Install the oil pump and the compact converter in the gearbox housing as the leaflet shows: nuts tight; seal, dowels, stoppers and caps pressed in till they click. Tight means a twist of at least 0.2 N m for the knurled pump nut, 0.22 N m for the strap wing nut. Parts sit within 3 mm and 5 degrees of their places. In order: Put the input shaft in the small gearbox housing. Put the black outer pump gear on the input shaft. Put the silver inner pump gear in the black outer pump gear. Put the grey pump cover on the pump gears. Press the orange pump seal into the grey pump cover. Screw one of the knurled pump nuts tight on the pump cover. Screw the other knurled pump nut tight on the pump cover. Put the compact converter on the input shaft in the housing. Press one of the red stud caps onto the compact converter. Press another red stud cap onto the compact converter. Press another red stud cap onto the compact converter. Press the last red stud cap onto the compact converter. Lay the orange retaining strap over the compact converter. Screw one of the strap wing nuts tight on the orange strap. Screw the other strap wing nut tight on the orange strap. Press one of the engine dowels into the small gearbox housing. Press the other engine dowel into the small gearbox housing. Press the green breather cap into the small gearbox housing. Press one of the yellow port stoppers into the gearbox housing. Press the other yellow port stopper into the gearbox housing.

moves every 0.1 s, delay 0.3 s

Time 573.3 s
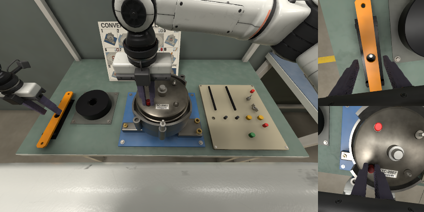C556 R490583311500600500600500499015e565523308 L375618322500600500600500499061e363538249 E500557

R500500501
hold
hold
R500500501500500500511
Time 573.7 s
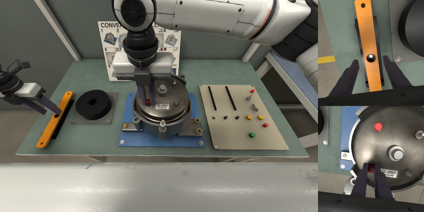C556 R490582311500600500600500500015e565523308 L375618322500600500600500499061e363538248 E500557

hold
hold
hold
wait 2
R500494499
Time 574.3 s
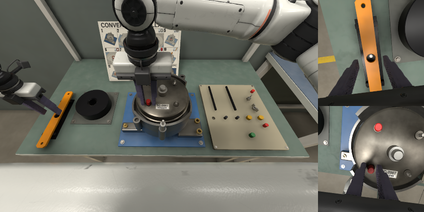C556 R490582311500600500600500499026e565523308 L375618322500600500600500499061e363538248 E500557

R500484499
R502478500
R506479500
R517485500500500500506
R531493499
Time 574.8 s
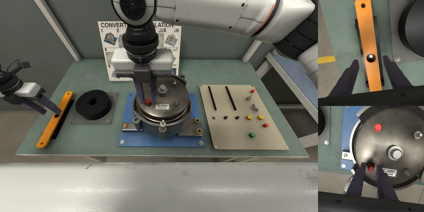C556 R490579311500600500600500499026e565521308 L375618322500600500600500499061e363538248 E500557

R542500499
R549506499
R551508499e547507486
R550510499e547507482
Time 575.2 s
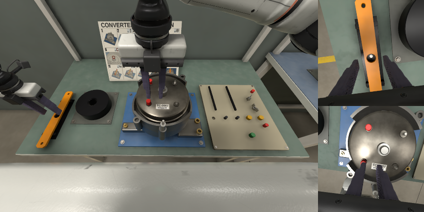C556 R498572311500600500600500499026e572519307 L375618322500600500600500499061e364538248 E500557

R550512499e546509478
R551513499e545511474
R550512499e542509471
R549513499
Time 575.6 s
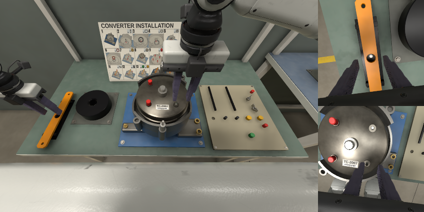C556 R520576310499600500600501499032e594523300 L375618322500600500600500499061e363538248 E500557

R549515499
R550515499
R550515499
R549515499
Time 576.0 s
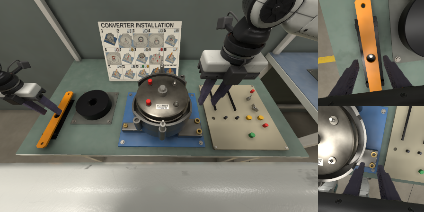C556 R543582310499600500600501500032e613527287 L375618322500600500600500499061e363538248 E500557

R549516499
R549516499
R549516499
R549517499
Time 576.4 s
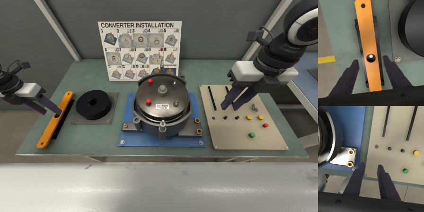C556 R565589309499600500600501500032e627531268 L375618322500600500600500499061e363538248 E500557

R548518499
R548519499
R547520499
R547522500
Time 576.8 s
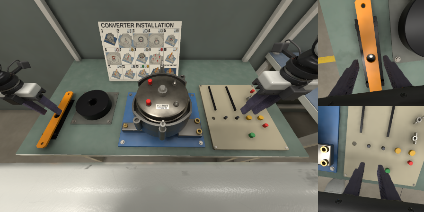C556 R587596309499600499600501500032e634533251 L375618322500600500600500499061e363538248 E500557

R545524500
R541527499
R533528499
R521526500
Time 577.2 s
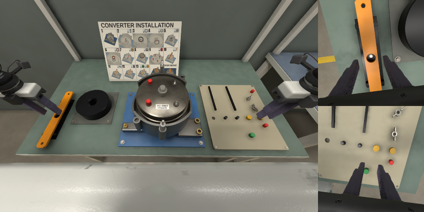C556 R608605308499600499600501500032e637532239 L375618322500600500600500499061e363538248 E500557

R510518500
R503507500
hold
hold
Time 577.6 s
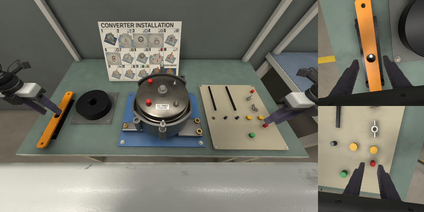C556 R622617308499600499600501500032e637532237 L375618322500600500600500499061e363538248 E500557

R499509500
R499518500
R500518500
R500513500
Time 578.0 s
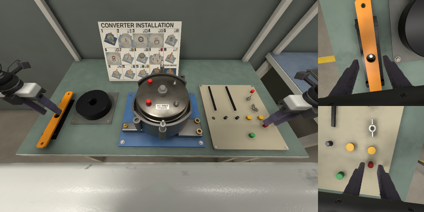C556 R623619308500600499600500500032e637532237 L375618322500600500600500499061e363538248 E500557

hold
R500502500
hold
R500500500500501500475
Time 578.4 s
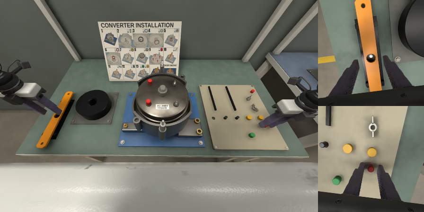C556 R623626308500600499600500500032e637534239 L375618322500600500600500499061e363538248 E500557

hold
hold
hold
hold
hold
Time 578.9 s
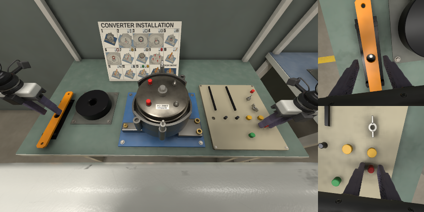C556 R623627308500600500600500499024e637534239 L375618322500600500600500499061e363538248 E500557

R500494500
R499484500
R491475502
R479469506
R468469508
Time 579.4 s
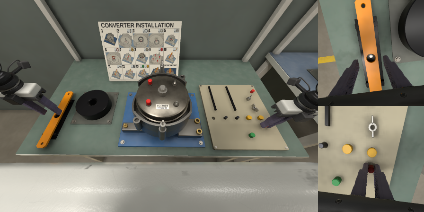C556 R623626308500600500600500499015e637533238 L375618322500600500600500499061e363538248 E500557

R460472510
R455475511e497500524
R453477511e495499529
R453479511e493499532
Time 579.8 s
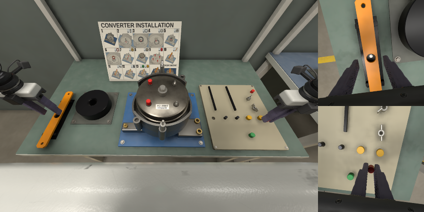C556 R614613310500600500600500499015e637533239 L375618322500600500600500499061e363538248 E500557

R452481511
R451481512
R451482512
R452482512
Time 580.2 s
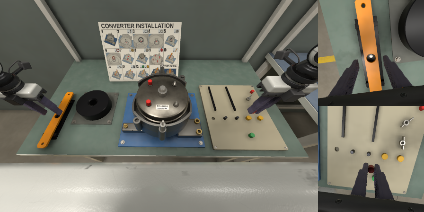C556 R594603315500600500600500499015e634533252 L375619322500600500600500499061e364538249 E500557

R452482512
R451483511e474493539
R451483512
R451483512
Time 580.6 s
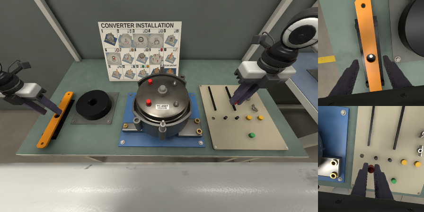C556 R572594320500600500600500499015e627533269 L375618322500600500600500499061e363538248 E500557

R451483512
R452482512
R451482512
R452483512e459488524
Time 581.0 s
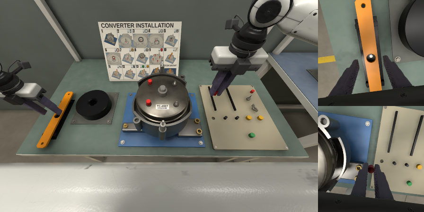C556 R551587326500600499600500499015e613530287 L375618322500600500600500499061e363538248 E500557

R453484511e459487520
R460489509e464491515
R470497507e475497509
R483501505e485500505
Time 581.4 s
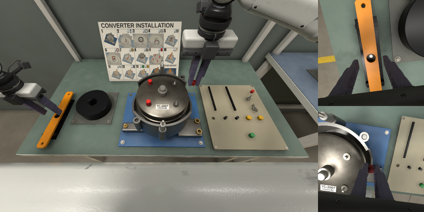C556 R529579331500600499600500499015e595526300 L375618322500600500600500499061e363538248 E500557

R494501502e496498501
R499500500e500499500
hold
hold
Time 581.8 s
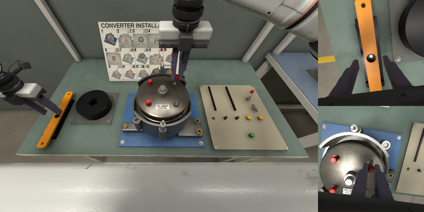C556 R515576334500600499600500499015e582523305 L375618322500600500600500499061e364538248 E500557

hold
R500507501
R500514501
R500515501
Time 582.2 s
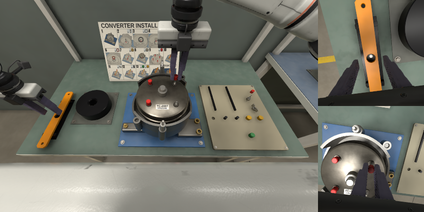C556 R515576334500600500600500499015e582523305 L375618322500600500600500499061e363538248 E500557

R500513500
R500512500
R500510500
R500508500
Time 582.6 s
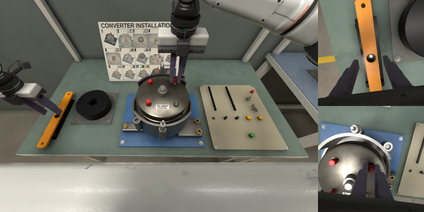C556 R515581334500600499600500499015e583526305 L375618322500600500600500499061e363538248 E500557

R500507500
R500504500
R500501500
hold
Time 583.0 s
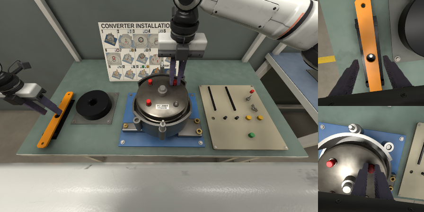C556 R515583335500600500600500499015e583527305 L375618322500600500600500499061e363538249 E500557

hold
R500500500500500500511
hold
hold
hold
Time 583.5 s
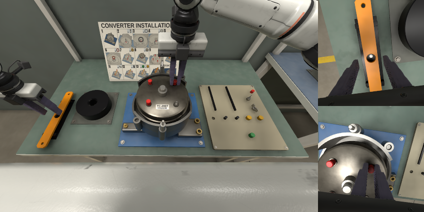C556 R515583334500600500600500499015e583527305 L375618322500600500600500499061e363538249 E500557

hold
hold
R500495500
R500485500
R501479501
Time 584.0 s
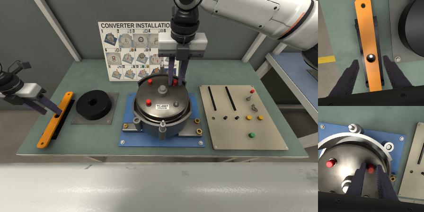C556 R515583334500600500600500499026e583527305 L375618322500600500600500499061e363538248 E500557

R504480501
R513488502500500500506
R525499505
R536508508e527504490
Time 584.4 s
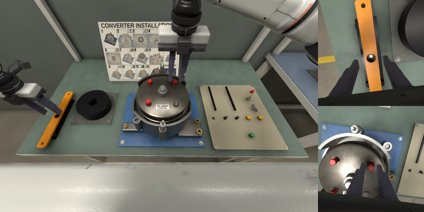C556 R515577335500600500600500499026e583524305 L375618322500600500600500499061e364538248 E500557

R543513510e531506487
R546515510e531507485
R547516509
R548515509
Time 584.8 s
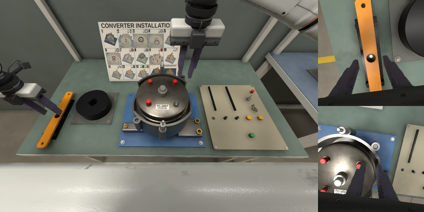C556 R525576337500600500600500499031e590524302 L375618322500600500600500499061e364538248 E500557

R548515510
R547516510
R547515510
R547515510
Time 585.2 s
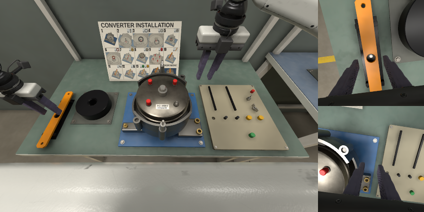C556 R546582341499600500600501499032e604528294 L375618322500600500600500499061e363538248 E500557

R547515510e515502486
R548515510
R548515510
R547516510
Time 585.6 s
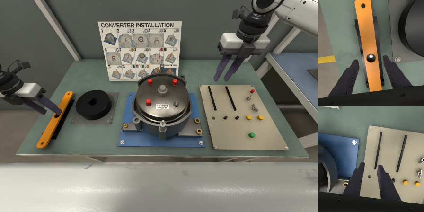C556 R568589345499600500600501499032e614532287 L375618322500600500600500499061e363538248 E500557

R546516510
R547516510
R547517510
R546518510e500502500
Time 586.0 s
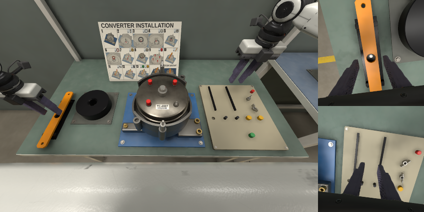C556 R589597350499600499600501499032e619534281 L375618322500600500600500499061e363538248 E500557

R545519510
R543521510
R541525509
R533526507
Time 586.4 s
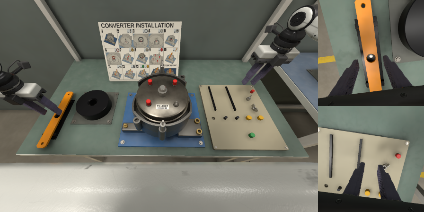C556 R610604354499600499600501499032e619536280 L375618322500600500600500499061e363538248 E500557

R520524505
R510517504
R503508502
hold
